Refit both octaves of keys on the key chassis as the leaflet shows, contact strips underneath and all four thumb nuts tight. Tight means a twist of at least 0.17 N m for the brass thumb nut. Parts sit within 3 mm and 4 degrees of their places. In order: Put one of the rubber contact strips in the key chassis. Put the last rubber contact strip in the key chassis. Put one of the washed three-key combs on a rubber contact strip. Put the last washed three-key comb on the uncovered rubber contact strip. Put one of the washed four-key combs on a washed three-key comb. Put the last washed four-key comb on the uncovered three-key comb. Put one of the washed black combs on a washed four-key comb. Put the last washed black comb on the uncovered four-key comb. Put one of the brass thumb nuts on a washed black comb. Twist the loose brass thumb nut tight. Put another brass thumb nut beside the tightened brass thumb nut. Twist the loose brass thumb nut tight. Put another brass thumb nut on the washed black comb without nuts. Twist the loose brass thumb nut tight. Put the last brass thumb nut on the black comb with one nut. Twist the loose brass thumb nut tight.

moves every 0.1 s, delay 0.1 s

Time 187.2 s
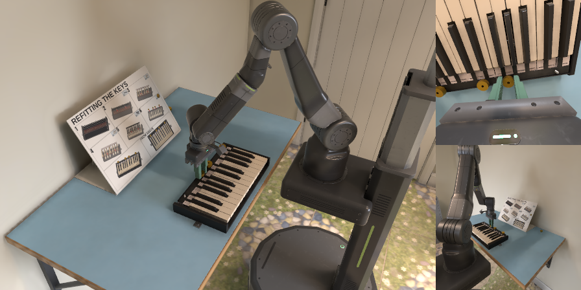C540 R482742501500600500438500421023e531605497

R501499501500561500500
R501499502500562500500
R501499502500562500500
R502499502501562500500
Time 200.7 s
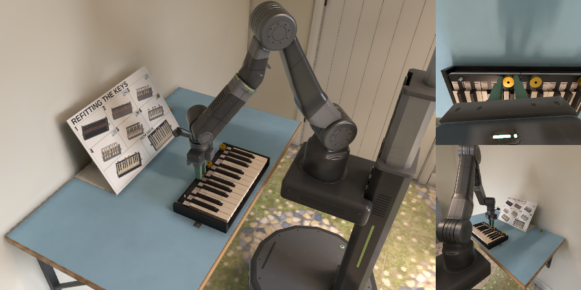C540 R482743501500600500541500591023e531605497

R502499501500511500500
R502499501500509500500
hold
hold
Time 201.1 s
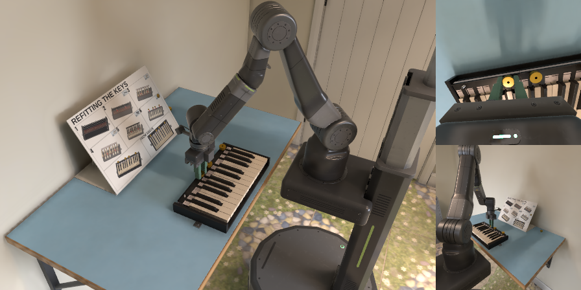C540 R482743501500600500555500584023e531605497

hold
R502499501500501500515
R502499501500501500509
hold
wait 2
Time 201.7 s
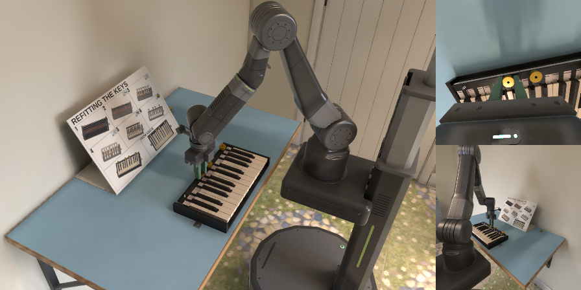C540 R482743501500600500556500583030e531605497

hold
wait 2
R500492500
R500483502
R499475512500497500500
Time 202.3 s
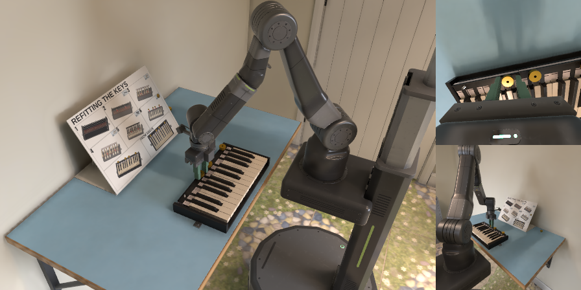C540 R482741502500600500556500583032e532605497

R496473525500493501514
R492480540499489501500
R490489552499486501500
R489496558500485501500
